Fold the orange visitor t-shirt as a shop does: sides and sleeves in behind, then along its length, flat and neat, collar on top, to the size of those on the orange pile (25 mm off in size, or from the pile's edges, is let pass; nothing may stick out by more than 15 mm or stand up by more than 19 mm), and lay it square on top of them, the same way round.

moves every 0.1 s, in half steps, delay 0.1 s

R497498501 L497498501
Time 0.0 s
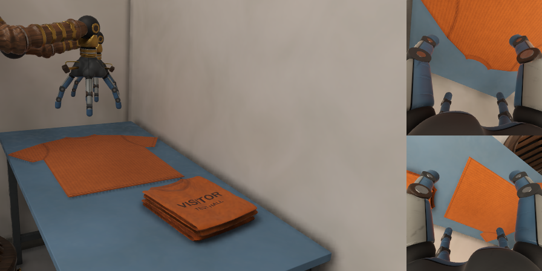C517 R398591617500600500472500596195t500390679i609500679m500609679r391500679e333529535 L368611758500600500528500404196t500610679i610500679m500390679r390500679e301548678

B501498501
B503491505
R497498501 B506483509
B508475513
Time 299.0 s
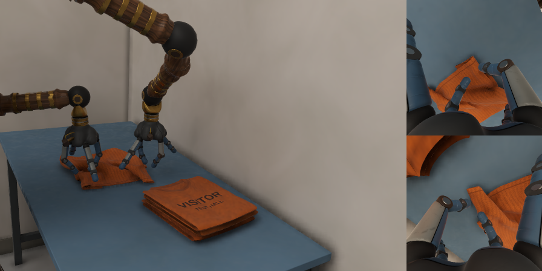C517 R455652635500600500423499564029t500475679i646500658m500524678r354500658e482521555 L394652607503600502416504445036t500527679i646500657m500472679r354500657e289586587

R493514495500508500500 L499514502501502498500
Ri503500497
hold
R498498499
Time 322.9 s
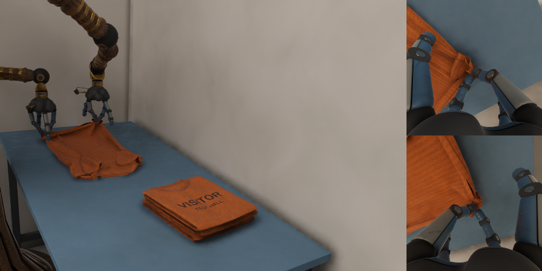C517 R365649778500600500560500580000t500493680i615500677m502511677r384500677e396532690 L305660740500600500416500446000t500507680i616500677m501488679r384500677e210573701

hold
R501498496
L501498496
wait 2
R501498496500502500500
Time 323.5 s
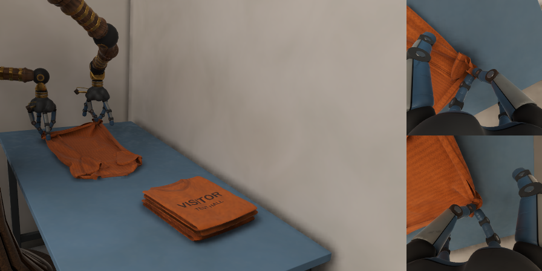C517 R365649778500600500560500580000t500493680i615500677m502511677r384500677e396532690 L305660740500600500416500446000t500507680i616500677m501488679r384500677e210573700

hold
hold
hold
hold
R503504499503506497500 L498500499
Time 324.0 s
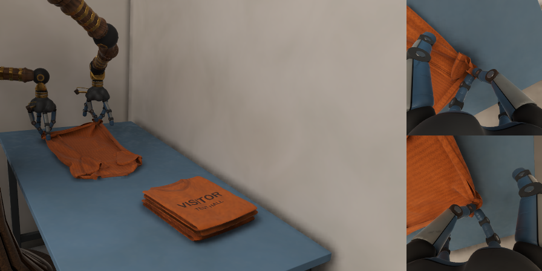C517 R365649778500600500561500579000t500493680i615500677m502511677r384500677e396532690 L305660740500600500416500446000t500507680i616500677m501488679r384500677e210573700

R504510501508512495500 L497502501
R503512503508512495500 L497504501
R506512502508512495500 L497504501
R506512502509514493500 L496502500
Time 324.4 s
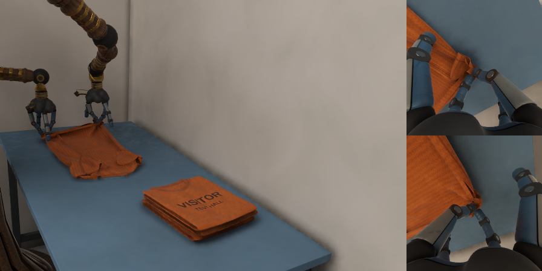C517 R366652780504600504567494574000t500493680i615500677m502511677r384500677e395533689 L304661740500600500416500446000t500507680i616500677m501488679r384500677e210573700

R506512502507514492500 L496502500e499498508
R503512503507514492500 L497502501
R503514503510514491500 L497504503
R503512503510512491500 L497504503
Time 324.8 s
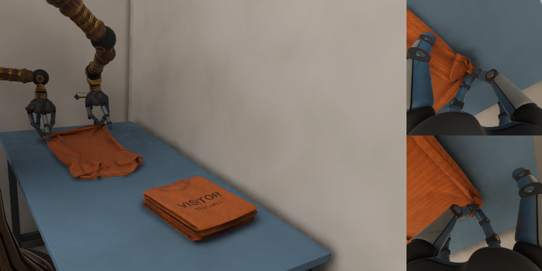C517 R367655781511599509574486566000t500493679i615500677m502511677r384500677e394535689 L304662741500600500416500446000t500507680i616500677m501488679r384500677e209573701

R505512504507512492500 L497502501
R506512502507514492500t500531477 L497502501
R504512501507512492500 L496504500
R502506501505508493500
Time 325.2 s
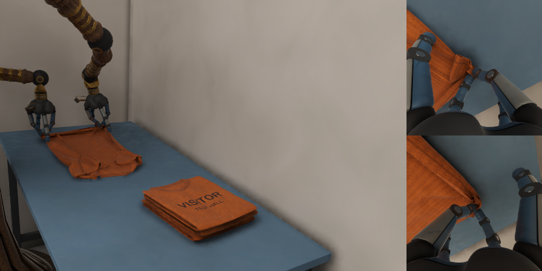C517 R368659782518598513579478557000t500493679i615500677m503511677r384500677e390536689 L303663742500600500416500446000t500507680i616500677m500488679r384500677e209573701

R501500498
L501498498
hold
hold
hold
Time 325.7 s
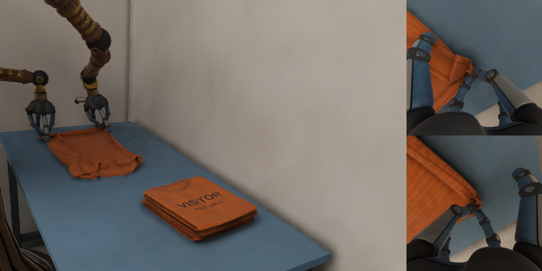C517 R369659783520597514580475555000t500493679i615500677m503511677r384500677e388537690 L303664742500600500416500446000t500507680i616500677m500488679r384500677e209573701

hold
R499496497499500502500 L501492498500488500500
L501486496500474500500
R501494496 L503484497502470501500
L501484496502470501500
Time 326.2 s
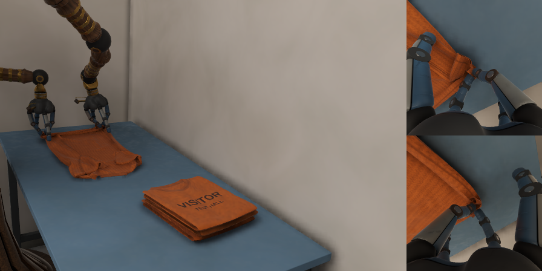C517 R368659783519597514580476555000t500493679i615500677m503511677r384500677e388537690 L303662742500600500422500438000t500507680i616500677m501488679r384500677e210574699

R500494496 L501484496500470500500e512510481
R500494496499502502500 L503486497500470500500e513510483
R499494497 L501488498502468501500e516512480
L501490496502468501500e517512479
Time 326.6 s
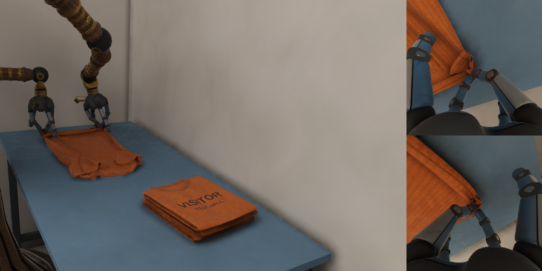C517 R368658783519597513581477554000t500493679i615500677m503511677r384500677e389536690 L303659742500600500438500421000t500507680i616500677m501488679r384500677e211576694

R500494496500502500500 L503492497500470500500e519512479
R500492496 L501494498500468500500e519510479
R500494496 L501494498500466500500
R500494496499502502500 L501496498502468501500
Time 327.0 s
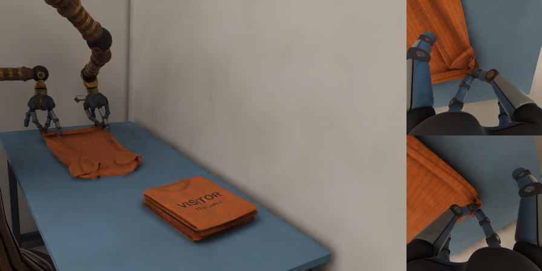C517 R368657783519597513581477554000t500493679i615500677m503511677r384500677e389536690 L303658742500600500460500408000t500507680i616500677m501488679r384500677e214578689

R500494496 L501498498502468501500
R500494496499502502500 L501498496500466500500
R498494495 L501496498500464500500e518508486
R497494497500504500500 L501496498500464500500
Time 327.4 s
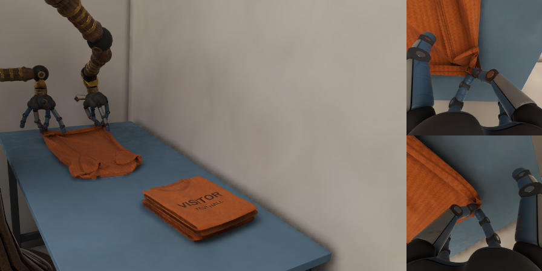C517 R368657782518598512582479553000t500493679i615500677m503511677r384500677e390536690 L304657742500600500486500401000t500507680i616500677m502488679r384500677e217580684

R497494497 L501498498500464500500
R498494495499502502500 L501498498500464500500
R500492496499502502500e497492507 L501498498502464501500
R500492496499502502500 L501498496501464503500
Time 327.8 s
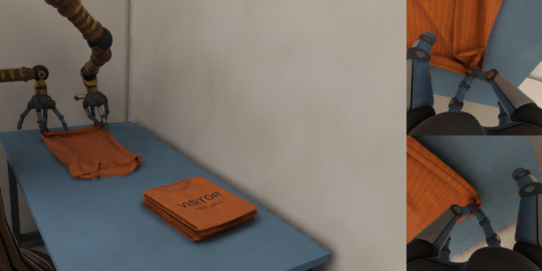C517 R367656782517598511584480551000t500493679i615500677m503511677r384500677e390535690 L304657743500600500518500402000t500507680i616500677m502488679r384500677e220582679

R498494495499504502500 L501498498499464502500e516506491
R498494495 L500498500500464500500
R497492497500504500500 L501498498500464500500
R497492497500504500500 L501496498500464500500
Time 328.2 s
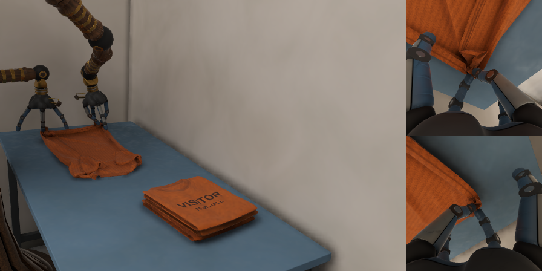C517 R366655781517598510585480549000t500493679i615500677m503511677r384500677e390534690 L304657743500600500545500411000t500507680i616500677m502488679r384500677e223583676

R498494495499504502500 L501496498502464501500
R498492495499504502500 L499498497502466501500
R498492495499504502500 L499500497500466500500
R498492495499506502500 L500498500500464500500
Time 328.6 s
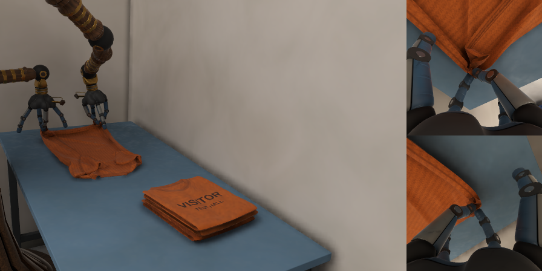C517 R366654781516598509586481547000t500493679i615500677m503511677r384500677e391534690 L304657743500600501565501424000t500507680i616500677m502488679r384500677e225583674

R496494494499506502500 L501498498500466500500e510502495
R496494494499506502500 L501498498500468500500
R496492494499506502500 L498500499500468500500
R496492494499506502500 L499500497500468500500
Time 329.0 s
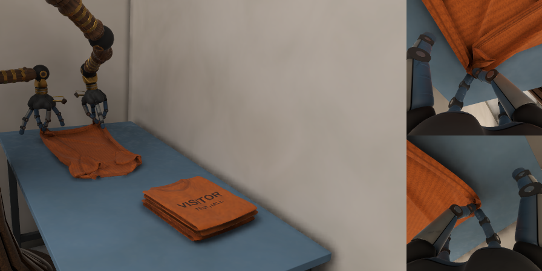C517 R365652780515599507589483542000t500493679i615500677m503511677r384500677e391534690 L304657743500600500585500447000t500507680i616500677m502489679r384500677e227584672

R496492494499506502500 L499502497502468501500
R495492492499506502500 L500504500502468501500
R497492492499508502500 L500506500500470500500
R496492494499508502500 L501506498500470500500
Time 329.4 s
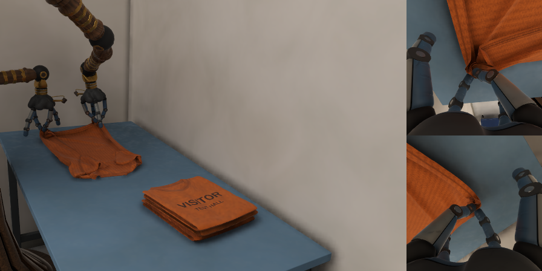C517 R364651780514599506591485539000t500493679i615500677m503511677r384500677e391534690 L303658743500600500595501468000t500507680i616500677m503489679r384500677e228584671

R496492494499508502500 L501508498500470500500
R496492494499506502500 L498508499500470500500
R496492494499506502500 L498508499503470499500e504502501
R494492493499508502500 L498508499503472499500e504502501
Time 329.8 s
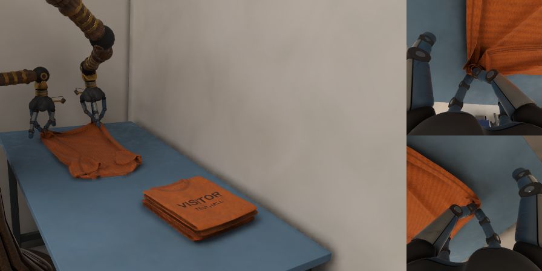C517 R362650779513599504593486534000t500493679i615500677m503511677r384500677e392534690 L303660744500600500600500491000t500507680i616500677m503489679r384500677e230585669

L498504499500484500500e508502501
hold
R501498496
hold
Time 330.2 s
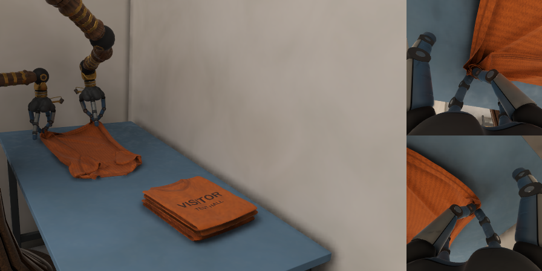C517 R362649778512599504594487530000t500493679i615500677m503511677r384500677e392534690 L303661744500600500600500504000t500507680i616500677m503489679r384500677e230585669

hold
hold
hold
hold
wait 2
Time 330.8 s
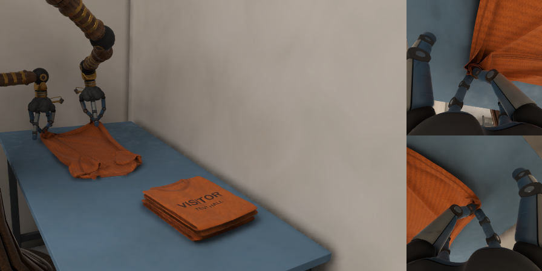C517 R362649778512599504594487531000t500493679i615500677m503511677r384500677e392534690 L303661744500600500600500504000t500507680i616500677m503489679r384500677e229585669

hold
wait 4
Lt500471479i502500499m497538470r498500499
Lt500489489i513500493m497520485r487500493
Lt500510497i517500491m497495497r483500491
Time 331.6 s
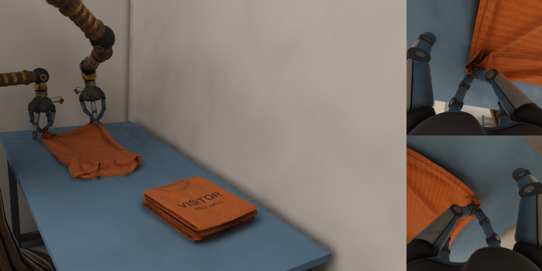C517 R362649778512599504594487531000t500493679i615500677m503511677r384500677e392534690 L303661744500600500600500504000t500507680i616500677m503489678r384500677e229585669

Lt500519501i522500486m497483501r478500486
Lt500519501i519500487m497479503r482500487
Lt500512501i513500490m499485503r487500490
Lt500503499m500495501
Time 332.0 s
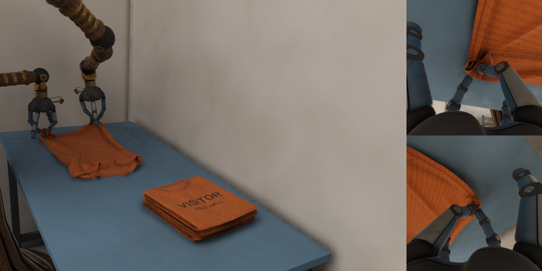C517 R362649778512599504594487531000t500493679i615500677m503511677r384500677e392534690 L303661744500600500600500504028t500525679i639500663m500477678r361500663e229585669

Lt500499500
Li501500499m500501500
hold
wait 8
R500496496 L498482499
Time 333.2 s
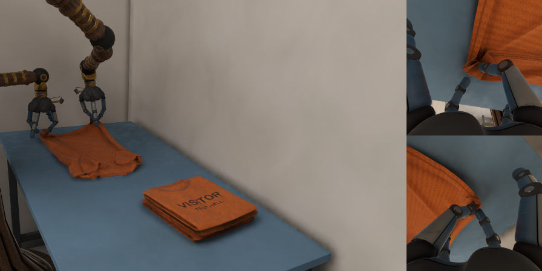C517 R362649778512599504594487531000t500493679i615500677m503511677r384500677e392534690 L303661744500600500600500504035t500527679i646500658m500472679r354500657e229585669

R498494495500502500500 L495466502
R498494495 L495462502
R496494494501502503500 L496464499500502500500
R496494494501504503500 L496464499500504500500
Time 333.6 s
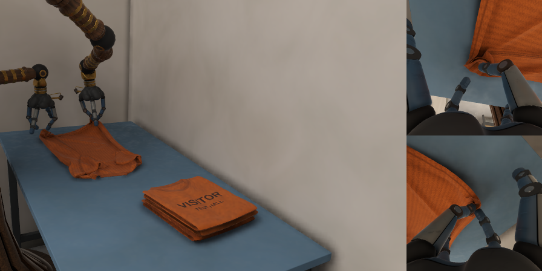C517 R361649778512599503595487530000t500493679i615500677m503511677r384500677e392534690 L302655745500600500600500504035t500527679i646500658m500472679r354500657e229585669

R496494494499506502500 L497466497
R496496494 L498468495499504502500
R496496494499504502500 L496470494499508502500
R494496493499506502500 L497470490500512500500
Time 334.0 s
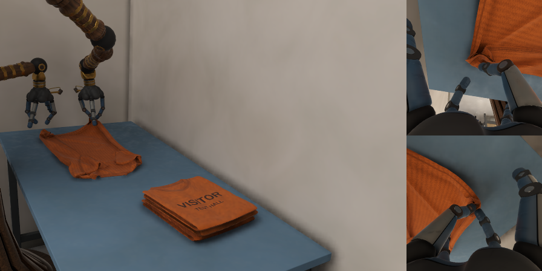C517 R360648777511599503596489527000t500493679i615500677m503511677r384500677e393534689 L301648745500600500600500501035t500527679i646500658m500472679r354500657e229585669

R495496492502506501500 L497470486500514500500e491498507
R495496492502506501500 L497472484500520500500
R494498493499508502500 L498474482500524500500
R492498493499508502500 L497474480500526500500
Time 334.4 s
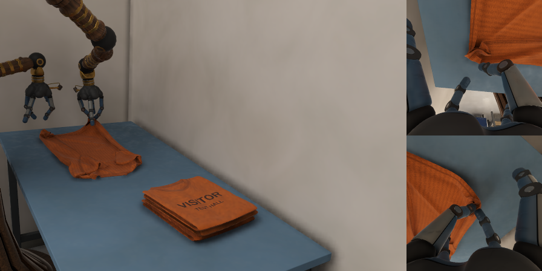C517 R359648776510599503597489522000t500493679i615500677m503511677r384500677e394535689 L300641742500600500599500489035t500527679i646500658m500472679r354500657e226584670

R492500493499508502500e495496502 L498474476499530502500
R495500492501510503500 L499474474499532502500
R492498493501512503500 L498474476500532500500
R491498490499514504500 L499476474498534499500
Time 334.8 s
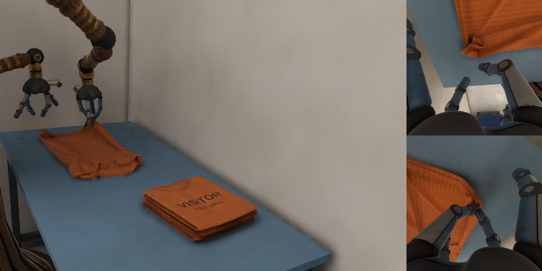C517 R357648775509600502599491514000t500493679i615500677m503511677r384500677e394535688 L300635737500600501593500463035t500527679i646500658m500472679r354500657e220583670

R491500490499514504500 L501478475497534501500e487496512
R491500490501514503500 L500480477499534502500
R490500492501516503500 L500480477500534500500
R490500492501516503500 L502482477500532500500
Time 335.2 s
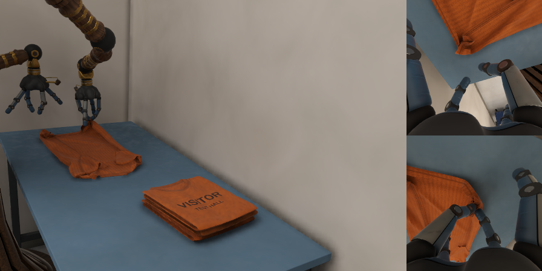C517 R355648774507600500600493505000t500493679i615500677m503511677r384500677e393536688 L300631733500600500582500442035t500527679i646500658m500472679r354500657e217581672

R491500490499516502500 L502486477500532500500
R493500491499516502500 L503486480498530499500
R493502491501516503500 L505486482498530499500e494498515
R491502490501514503500 L505488482500530500500e493496519
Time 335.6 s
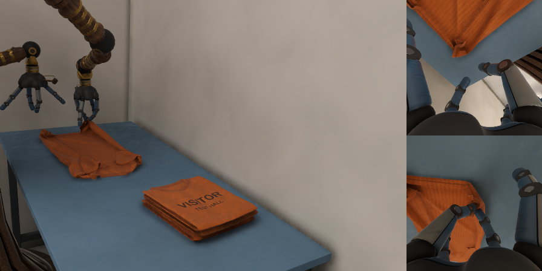C517 R353648773505600499600495492000t500493679i615500677m503511677r384500677e393538687 L300628729500600500565500424035t500527679i646500658m500472679r354500657e214580674

R493502491502514501500 L503488480500530500500e494496515
R492500493502514501500 L503486480500530500500e497498514
R492500493499514502500 L503486480500530500500e496498516
R493502491499514502500 L505488482500530500500e498496516
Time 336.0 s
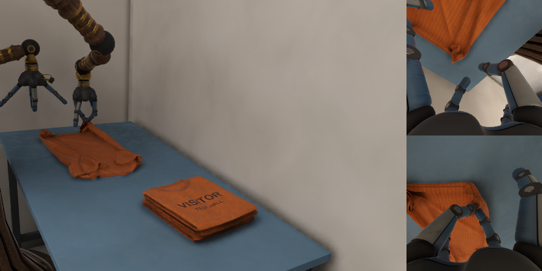C517 R351649771504600500598496480000t500493679i615500677m504511677r384500677e393539685 L301625725500600500545500411035t500527679i646500658m500472679r354500657e211579677

R493504491501514503500 L505488482500530500500e498496516
R492506493502514501500 L505488481500530500500e498496516
R492506493502514501500 L505490481500532500500e498496516
R493508491501512503500 L505490481500532500500e497496518
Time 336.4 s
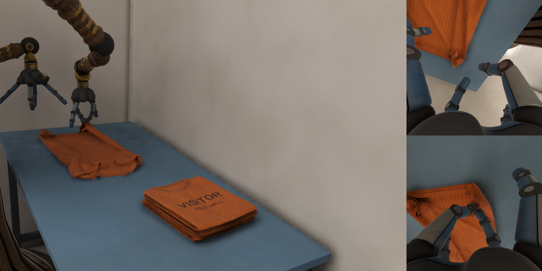C517 R349651770503600499595497470000t500493679i615500677m504511677r384500677e392541685 L302622721500600500522500402035t500527679i646500658m500472679r354500657e209578681

R495508492501512503500 L505490481500530500500e499496519
R494510493500514500500 L507490481500532500500e501496520
R494510493500514500500 L506490483500532500500e501496520
R492512493502512501500 L505492482500532500500e501496520
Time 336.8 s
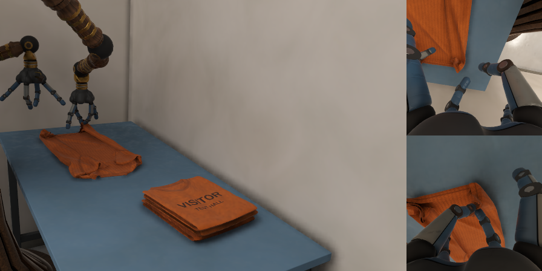C517 R347653769502600499591498459000t500493679i615500677m504511677r384500677e391543684 L303620717500600500493500400035t500527679i646500658m500472679r354500657e207576686

R493512491502512501500 L505492481500532500500e500494522
R493512491502514501500 L507494481500534500500
R494514493502514501500 L509494482500534500500
R494516493501512503500 L509494482500532500500
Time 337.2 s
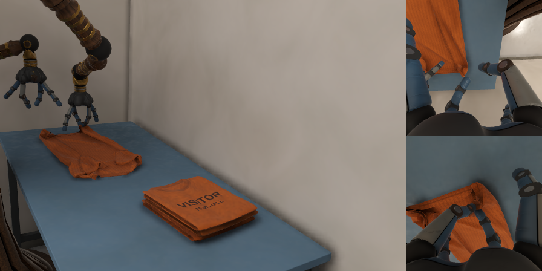C517 R345656768501600500587499451000t500493679i615500677m504511677r384500677e390545682 L304619714500600500471500404035t500527679i646500658m500472679r354500657e206575690

R494514493499512502500e488502504 L507496481500534500500
R494514493500514500500e485500505 L509498482500534500500e502494529
R494514493503512499500 L508498484500532500500e505494526
R496508494502508501500 L506498489500518500500e505498515
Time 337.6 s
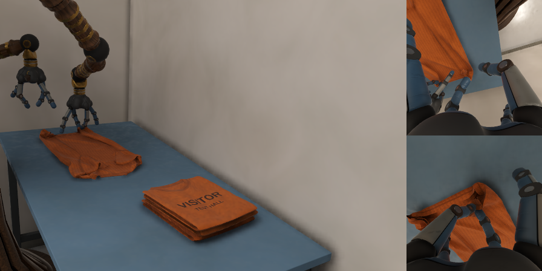C517 R344660767500600500581500442000t500493679i615500677m504511677r384500677e387546682 L306618711500600500447500415035t500527679i646500658m500472679r354500657e206574695

hold
L501498496500500500500
hold
hold
